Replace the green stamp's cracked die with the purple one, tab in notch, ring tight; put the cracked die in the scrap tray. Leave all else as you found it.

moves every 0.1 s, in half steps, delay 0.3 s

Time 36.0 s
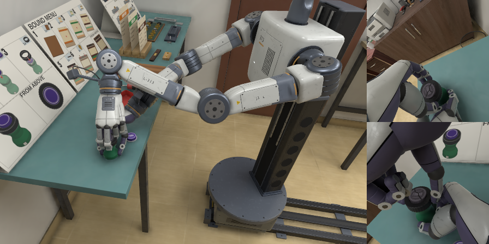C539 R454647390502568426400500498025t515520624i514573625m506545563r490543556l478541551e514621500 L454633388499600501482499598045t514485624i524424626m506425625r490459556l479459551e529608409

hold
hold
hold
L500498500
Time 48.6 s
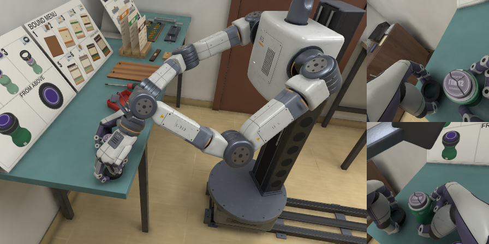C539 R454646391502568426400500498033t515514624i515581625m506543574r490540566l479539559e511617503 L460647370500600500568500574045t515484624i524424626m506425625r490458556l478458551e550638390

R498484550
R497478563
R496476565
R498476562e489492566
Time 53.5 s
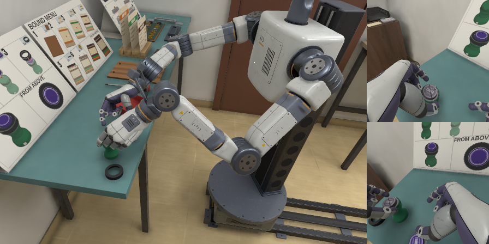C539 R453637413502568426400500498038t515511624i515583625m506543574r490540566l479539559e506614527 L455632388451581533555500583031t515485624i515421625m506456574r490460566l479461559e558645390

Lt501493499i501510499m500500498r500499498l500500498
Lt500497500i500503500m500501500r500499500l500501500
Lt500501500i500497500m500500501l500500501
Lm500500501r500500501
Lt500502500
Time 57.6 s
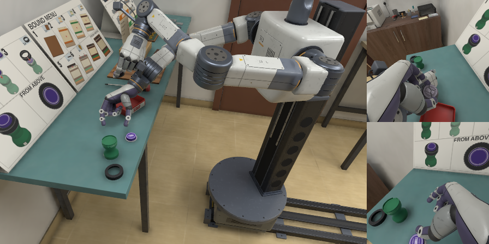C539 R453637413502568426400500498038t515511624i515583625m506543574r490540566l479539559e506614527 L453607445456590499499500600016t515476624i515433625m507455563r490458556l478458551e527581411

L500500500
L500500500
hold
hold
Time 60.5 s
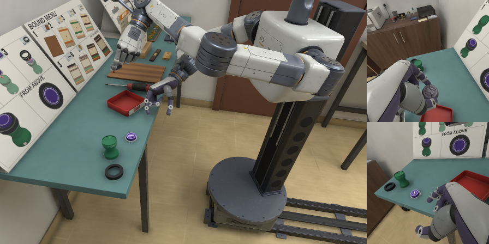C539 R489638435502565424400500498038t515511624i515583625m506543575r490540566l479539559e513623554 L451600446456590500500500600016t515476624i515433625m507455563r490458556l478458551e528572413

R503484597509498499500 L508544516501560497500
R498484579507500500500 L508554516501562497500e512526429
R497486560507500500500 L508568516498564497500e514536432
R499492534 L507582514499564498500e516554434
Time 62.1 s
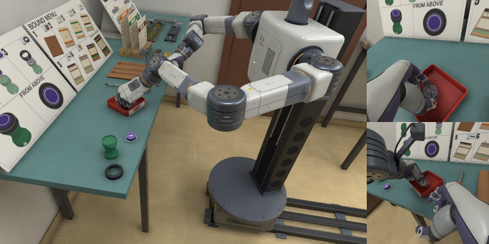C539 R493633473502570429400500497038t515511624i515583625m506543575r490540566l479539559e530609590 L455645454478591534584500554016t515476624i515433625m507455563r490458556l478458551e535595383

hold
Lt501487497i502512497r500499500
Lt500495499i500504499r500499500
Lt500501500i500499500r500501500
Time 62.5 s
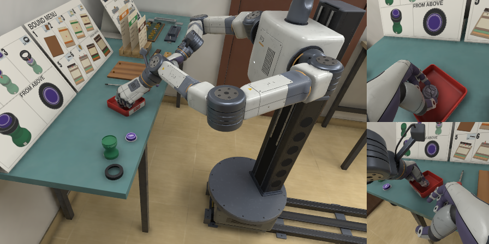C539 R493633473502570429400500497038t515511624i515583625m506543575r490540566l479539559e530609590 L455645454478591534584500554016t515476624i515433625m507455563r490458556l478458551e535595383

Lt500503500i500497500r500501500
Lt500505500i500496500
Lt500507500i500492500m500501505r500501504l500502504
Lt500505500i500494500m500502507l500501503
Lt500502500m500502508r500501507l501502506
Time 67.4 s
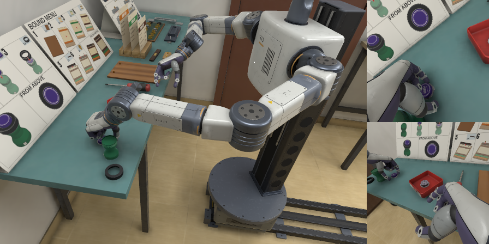C539 R493633473502570429400500497038t515511624i515583625m506543575r490540566l479539559e530609590 L447647406504599514595501470028t515483624i515423625m507456574r490460566l478461560e546595366

L501470502
L500482500
hold
hold
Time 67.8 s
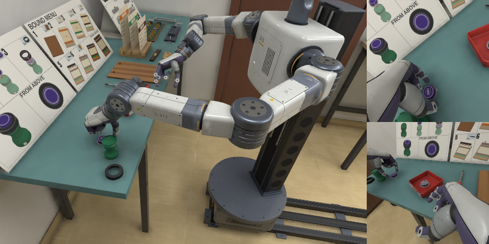C539 R493633473502570429400500497038t515511624i515583625m506543575r490540566l479539559e530609590 L448641406504599513595500469028t515483624i515423625m507456574r490460566l478461560e546592366

hold
L488512496486500505500
L477524491474500508500
L481532494480500506500
R498500501 L492534496
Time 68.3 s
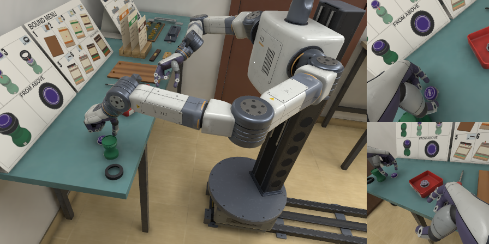C539 R493633473502570429400500497038t515511624i515583625m506543575r490540566l479539559e530609590 L447640406504599513595500469028t515483624i515423625m507456574r490460566l478461560e546592366

L499524498498500501500
Le500496500
hold
hold
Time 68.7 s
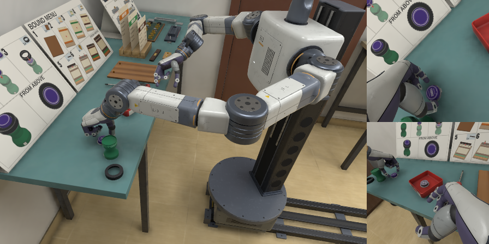C539 R492633473502570429400500497038t515511624i515583625m506543575r490540566l479539559e530609590 L444646404501600501595499469028t515483624i515423625m507456574r490460566l478461560e544592368

hold
Lt500495500i500505500
hold
Lt500495500i500505500
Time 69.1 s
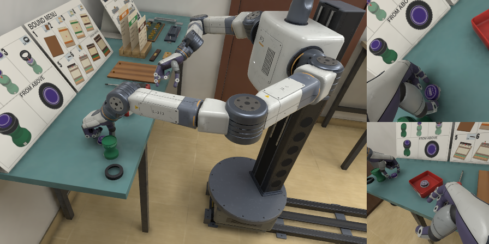C539 R492633473502570429400500497038t515511624i515583625m506543575r490540566l479539559e530609590 L444647404500600500595500469028t515483624i515423625m507456574r490460566l478461560e544592368

Lt500496500i500505500
Lt500496500i500505500
Lt500496500i500505500
Lt500498500i500503500
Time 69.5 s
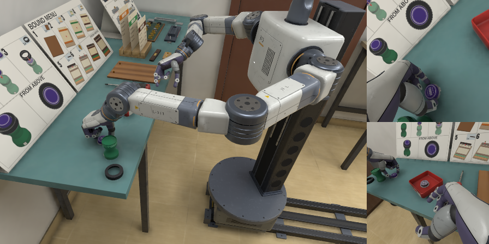C539 R492633473502570429400500497038t515511624i515583625m506543575r490540566l479539559e530609590 L444646404500600500595500469021t515478624i515428625m507456574r490460566l478461560e544592368

Lt501492498i502509498m500500498r500500499l501499498
Lt501485496i502515496m500500497r500500497
Lt501483495i502517495m500500497l501499497
Lt501482496i502518495m500500497r500500497
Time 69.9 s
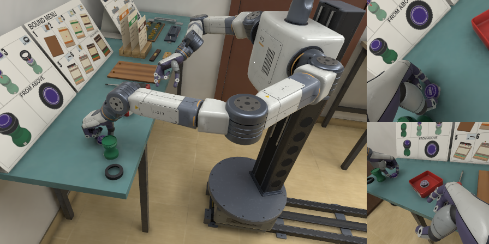C539 R492633473502570429400500497038t515511624i515583625m506543575r490540566l479539559e530609590 L444646404500600500595500469018t515476625i515431626m507456574r490460566l478461560e544592368

Lm500500497r500500497l500500498
L500490500m500500497r500500497l500500498
L500472500500498500500m500500497r500500497l500500498
L501448497500492500500
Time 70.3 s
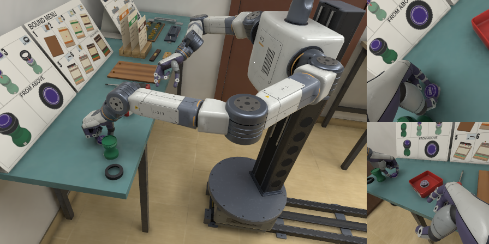C539 R492633473502570429400500497038t515511624i515583625m506543575r490540566l479539559e530609590 L444647404500600500595500469015t515475624i515432625m507456570r490460562l479460556e544592368

L504426495500482500500m500500497r500499497l500499498
L504418492500468500500
L508430490500450500500m500500497l500499498e507444496
L510448486499438498500r499499498l500499498e504444502
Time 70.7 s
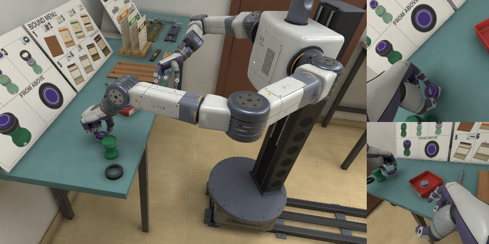C539 R492633473502570429400500497038t515511624i515583625m506543575r490540566l479539559e530609590 L444639403500600500596500473016t515475624i515432625m507456567r490460559l479460554e544589368

L512464485499434498500
L510478486500432500500m500499499
L509486484500432500500
R494500487 L509490484500434500500
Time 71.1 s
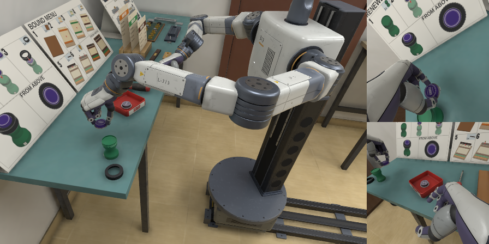C539 R493633473502570429400500497038t515511624i515583625m506543575r490540566l479539559e530609590 L446626401500600500600500509016t515475624i515432625m507456564r490458557l478458552e545579367

R485498464e469506465 L512490485500434500500
R472496437 L512494485500432500500
R458494413498500501500 L510496483499432498500
R447498401 L509500484499434498500e474492547
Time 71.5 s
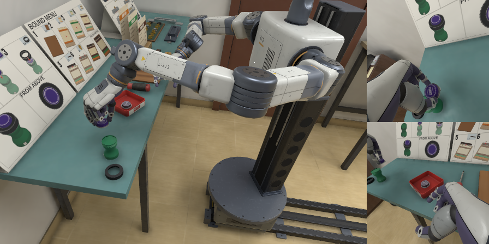C539 R492633471502570429400500497038t515511624i515583625m506543575r490540566l479539559e529610589 L448623398500600500584500554016t515475624i515432625m507455563r490458556l478458551e543574370

R435500394498500501500 L509498484499434498500
R432502396e450512394 L510498486500434500500
R429504396496500501500e458504396 L512502485500434500500
R425508401e466500400 L512504485500434500500
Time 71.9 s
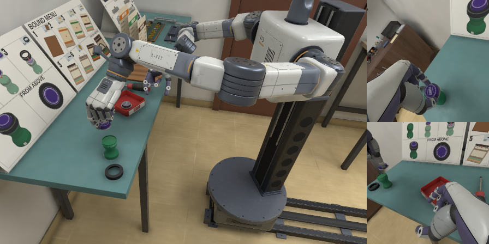C539 R483632453502570429400500497038t515511624i515583625m506543575r490540566l479539559e518614573 L450622394500600500549500587016t515475624i515432625m507455563r490458556l478458551e539572378

R422510403e473500400 L512504485499434498500
R427514410498502501500e480498403 L510506486499438498500
R434512421 L508512487499444498500
R447512437498502501500 L508514490500458500500
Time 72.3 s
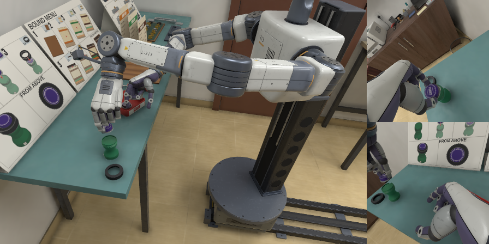C539 R468634432503569427400500496038t515511624i515583625m506543575r490540566l479539559e509615551 L453622391500600500503500600016t515475624i515432625m507455563r490458556l478458551e534573388

R460510452 L504508495500480500500
R474508469
R488504486 L500498500
hold
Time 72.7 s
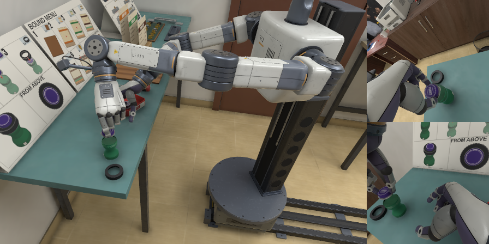C539 R456636416502568427400500497038t515511624i515583625m506543575r490540566l479539559e506614532 L454624389500600500468500595016t515475624i515432625m507455563r490458556l478458551e529577401

hold
hold
L501512497508490502500
L499522496517484503500
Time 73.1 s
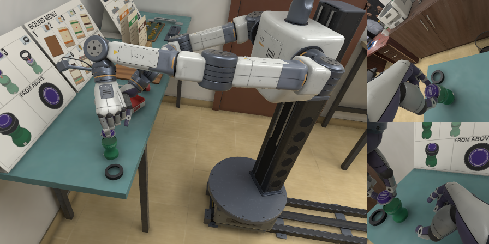C539 R453637413502568427400500497038t515511624i515583625m506543575r490540566l479539559e506614527 L454624389500600500468500595016t515475624i515432625m507455563r490458556l478458551e529578402

L499526496518484505500
L501522497512490504500
L501516497507494503500
L500508500503500501500
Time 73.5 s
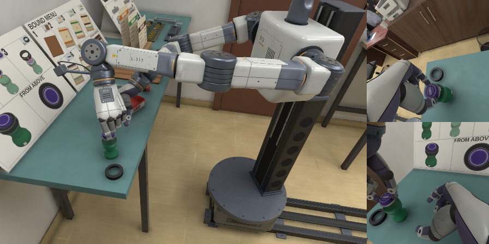C539 R453637413502568427400500497038t515511624i515583625m506543575r490540566l479539559e506614527 L454627389499600507462493592016t515475624i515432625m507455563r490458556l478458551e528579403

L501504497500512500500
L499502496498524501500
L501502497494520502500
L501502502487508499500
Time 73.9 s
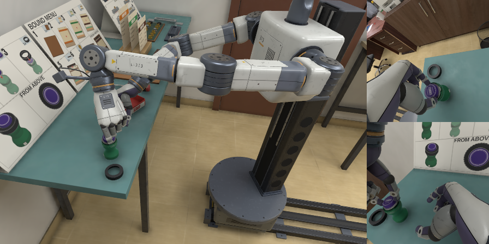C539 R453637413502568427400500497038t515511624i515583625m506543575r490540566l479539559e506614527 L454630389497599512459488591016t515475624i515432625m507455563r490458556l478458551e528581402

L499502506483500497500
L498504508483500497500
R498500501
L501504502
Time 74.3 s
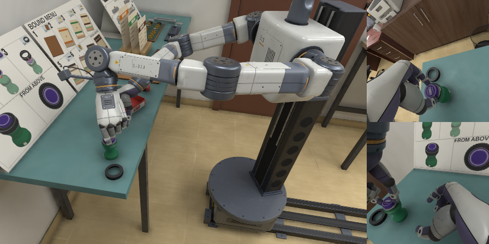C539 R453637413502568427400499497038t515511624i515583625m506543575r490540566l479539559e506614527 L455630388498600506469494595016t515475624i515432625m507455563r490458556l478458551e530580396

L500502500500498500500
hold
hold
hold
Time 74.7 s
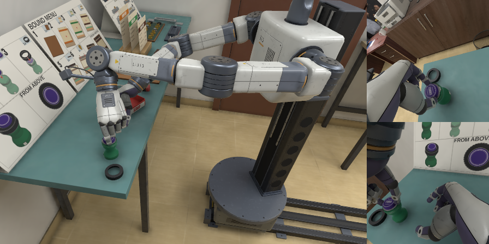C539 R453637413502568427400500497038t515511624i515583625m506543575r490540566l479539559e506614527 L454631388499600500469500595016t515475624i515432625m507455563r490458556l478458551e529581399

hold
Lt501491498i501509498
Lt500499500i500500501
Lt500502500i500498500
Lt500504500i500496500
Lt500510500i500490499m500501503r500501502l500501501
Lt500517499i500483499m500500506r501503503l500500503
Lt500513500i500487500m499500506r500501506l500501503
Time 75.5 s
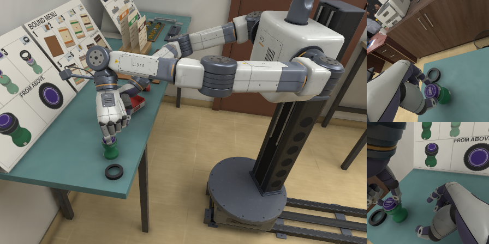C539 R453637413502568427400500497038t515511624i515583625m506543575r490540566l479539559e506614527 L454631389499600500469500595018t515476625i515430626m507455563r490458556l478458551e529581400

Lm499500506l501502506
Lt500501500i500499500m500501505r500500503
Lm500501504r500500502l500500503
Lr500500502l500500502
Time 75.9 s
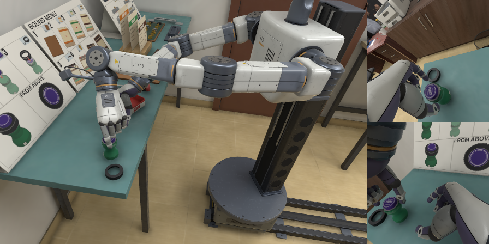C539 R453637413502568427400500497038t515511624i515583625m506543575r490540566l479539559e506614527 L454631389499600500469500595040t515491624i514415625m507456568r490460559l478459554e529581400

Lr500500502
L500488500500502500500m500500501r500500502
L501470497500504500500r500500502
L502462492500520500500e512466465
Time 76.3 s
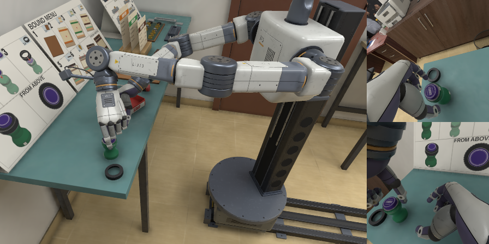C539 R453637413502568427400500497038t515511624i515583625m506543575r490540566l479539559e506614527 L454631389499600500469500595041t515492624i515414625m506457574r490460564l478460559e529581400

L504470485500544500500
L509482477500562500500
L509492474500570500500
L509498474500570500500
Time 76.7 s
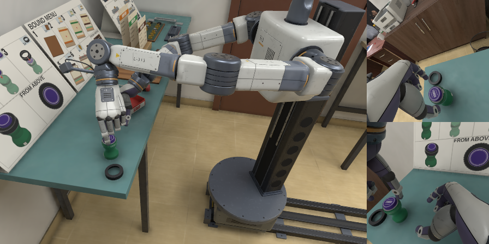C539 R453637413502568427400500497038t515511624i515583625m506543575r490540566l479539559e506614527 L454625388499600500478500598041t515492624i515414625m506457574r490460566l478461559e530578397

L508500476500570500500
L506500477502570499500e555492424
L508502476502570499500e557494430
R499506488 L508506476500570500500e557504435
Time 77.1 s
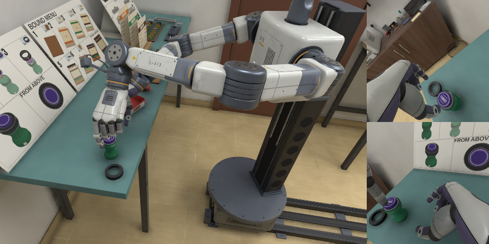C539 R453637413502568427400500497038t515511624i515583625m506543575r490540566l479539559e506614527 L456624382500600500528500596041t515492624i515414625m506457574r490460566l478461559e539573377

R500516468 L508510476500570500500e556512440
R502526446 L508514476500570500500e555516446
R502536431499500498500 L508520473501570502500
R502536428 L509532474501568502500
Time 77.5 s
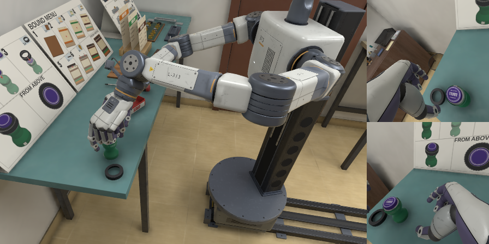C539 R453637413501568427400500498038t515511624i515583625m506543575r490540566l479539559e506614526 L458624378500600500567500575041t515492624i515414625m506457574r490460566l478461559e551573362

R503532433e515502427 L508548476500566500500
R502524446e511490442 L505558482500554500500
R499518460e506482455 L502560489500534500500
R500510476e503484472 L503546493500516500500
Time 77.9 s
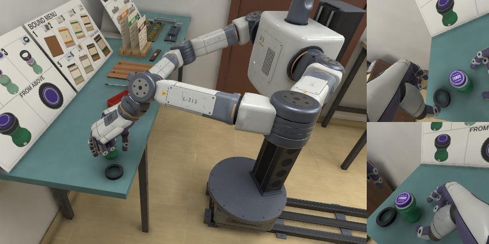C539 R454644398502567426400500497038t515511624i515583625m506543575r490540566l479539559e508616513 L460630372500600500596500528041t515492624i515414625m506457574r490460566l478461559e561577352

Re500492486 L502522499
hold
hold
hold
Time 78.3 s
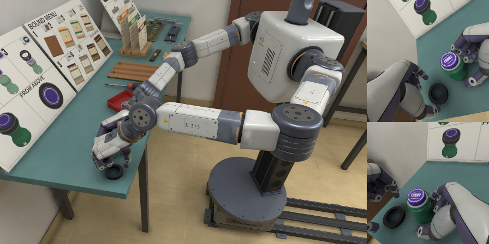C539 R454648390502567426400500497038t515511624i515583625m506543575r490540566l479539559e510614504 L460640370500600500600500506041t515492624i515414625m506457574r490460566l478461559e564584349

hold
Lt500502501i501497501m500500504
Lt500508501i504490501m499495522
Lt500515500i505485500m498473543
Lt501517498i506487499m500448544
Lt501512498i506490498m501445527
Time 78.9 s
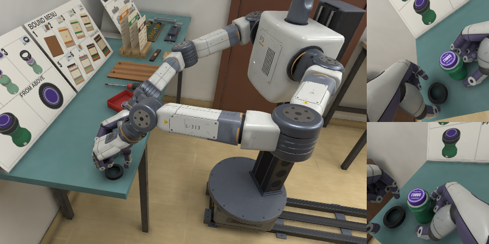C539 R454648391502567426400500497038t515511624i515583625m506543575r490540566l479539559e510614503 L460640370500600500600500506042t515492624i515414625m506457575r490460566l478461559e564584349

Lm502466507
Lm501483500
Lt500501500
Rt500507500i500494500 L500502500t500495501i500507501m500507500
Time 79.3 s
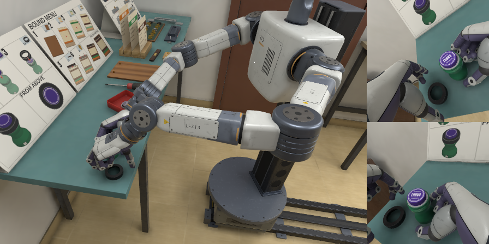C539 R454648391502567426400500497038t515511624i515583625m506543575r490540566l479539559e510614503 L460640370500600500600500506091t515510624i522397625m505411625r490460566l478461559e564584349

Rt500513500i500488500 L499516503t500489501i500515501m500512500
Rt500513500i500488500 L498532504t500486501i500514501m500512500
R499502498t500510500i500488500 L498536504t500489501i500511500m500511500
Rt500504499i501493499m500500499r500500499 L498528501i500504500m500505500
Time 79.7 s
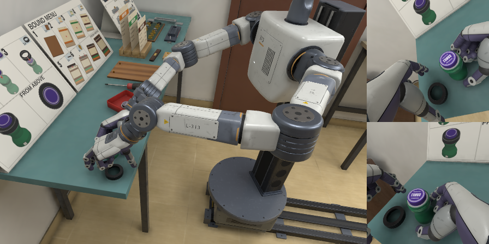C539 R454648391502567426400500497036t515512624i515582625m506543575r490540566l479539559e510614503 L460640370500600500600500506096t515512623i524396625m506397625r490460566l478461559e564584349

Rt501519496i502480495m500500497r500500497l500501498 L500516500i500504500m500505500
Rt502533489i504468488l500500497 Lt499498498
Rt503536488i505466487m500500497r500500497 Lt499503500
Rt503538486i506464486m500500497r500500497l501500498 Lt500489500i500508500m500509499r500500498l501500499
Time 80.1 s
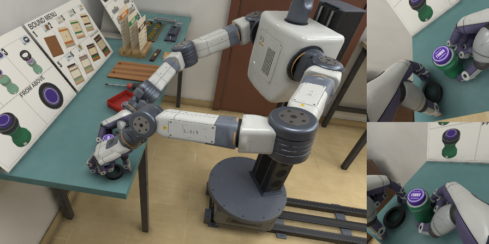C539 R454647391502567426400500497026t515518625i515574626m506543574r490540566l479539559e510614503 L460646371500600500600500506069t516496627i524412626m506412625r490460566l478461559e563587350

Rt503538487m500500497r500500497l501501498 Lt501474498i499515499m500515498r500500497l501500497
R498502501t505537487i494464485m500500497r500500497l501501498 Lt502463494i499519497m500518496r500500497
Rt503529492i503471491 Lt500504499i500495500m500495501r500500502l500500502
Rt500511498i503489498m500500501r500500501l500499500 L497498499i500491500m500492501r500500502l500500502
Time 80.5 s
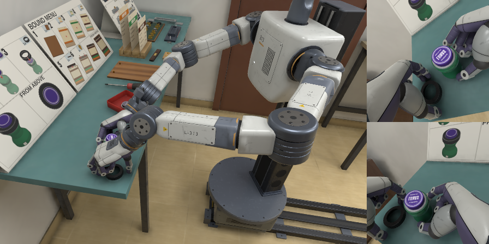C539 R454648390502567426400500497023t515520624i526572626m506544570r490540562l479539556e510614503 L460647371500600500600500506065t515496625i524416626m506415625r490460566l478461559e563587350

Rt499500499i503501500l500499501e496488501 L498496501t500509499i500491500m500491501r500500502
Rt498498499i503503500 L500496500t500504500i500496500m500496500r500500501l500500501
R499498498t498497500i502504501l500500501e496484501 Li501500500m501500500
Ri502502500 Lt500499500i500501500m500502500
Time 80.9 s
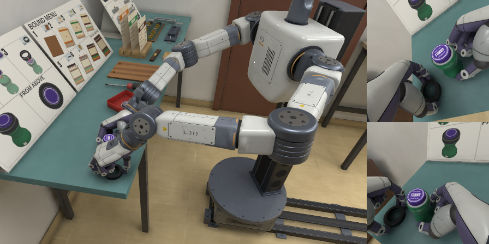C539 R454648391502567426400500497024t516519624i516573625m506544568r490540560l479540554e510614503 L460647371500600500600500506054t515487624i523419625m506418625r490460565l479461559e563587350

Rt499497500 L500502500
Ri501498500 L500504500t500499500i500501500
hold
R500500500
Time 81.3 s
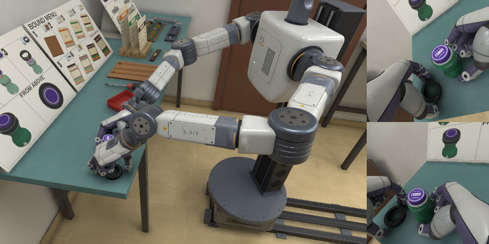C539 R454648390502567426400500497029t515517624i519578626m506544569r490540562l479539556e509611503 L460647371500600500600500506061t515491624i524415625m507415625r490460566l479461560e563587350

L500502500
hold
hold
R499502498t501506500i495495499m500500505r500500505l500500504 Lt500495500i500505500m500505500
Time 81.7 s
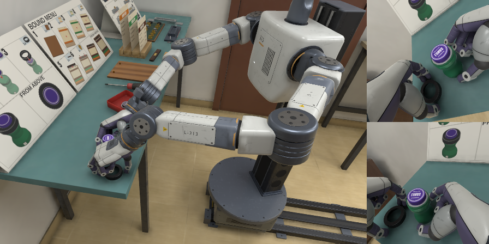C539 R454648390502567426400500497030t515515624i520576626m506544569r490540562l479539556e509611503 L460647371500600500600500506059t515490624i524416625m506416625r490460566l479461560e563587350

R499502496t501512500i495490499
Lt500495500i500505500m500505500
R499502498t500503500i500497499 Lt500496500i500505500m500505500
Rt500508499i501490498m500500498r500500497l500500498 Lt500496500i500505500m500505500
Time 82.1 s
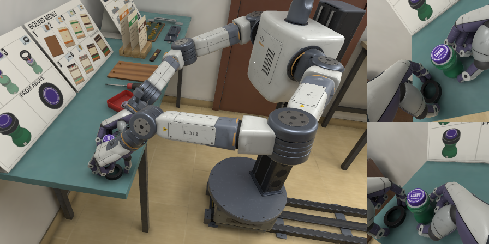C539 R454648390502567426400500497027t515517624i517574626m506543572r490540564l479539558e509611503 L460647371500600500600500506055t515488624i524418625m506418625r490460566l479461560e563587350

Rt500515497i502484496m500500497l501500497 L497496499t500501500i500505500m500505500
Rt500517496i502484496m500500497 L497478499t500497500i500501500m500501500
Rt500519496i502482496m500500497r500500497l501501497 L498454501500496500500t501489499i499503500m500503499r500499498l500500498
Rm500500497 L499426506500484500500t501481497i499505499m500505498r500500497l501500497e501460502
